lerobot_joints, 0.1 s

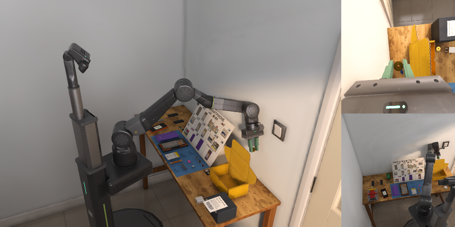R joints 38 59 41 -17 73 -106, 546 -547 235, -9 -29 -95, -95 31 -1, 25. Torso joints 502. Base. Camera -641 -1240 1195, 57 66 -49, 75 -66 -1
{"j1.pos": 38.4, "j2.pos": 59.2, "j3.pos": 41.2, "j4.pos": -17.3, "j5.pos": 73.5, "j6.pos": -106.2, "grip.pos": 23, "t1.pos": 501.5, "forward.pos": 0.0, "left.pos": 0.0, "turn_left.pos": 0.0}

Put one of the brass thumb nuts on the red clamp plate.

{"j1.pos": 37.7, "j2.pos": 54.2, "j3.pos": 43.0, "j4.pos": -16.4, "j5.pos": 75.2, "j6.pos": -107.1, "grip.pos": 18, "t1.pos": 501.6, "forward.pos": 0.0, "left.pos": 0.0, "turn_left.pos": 0.0}
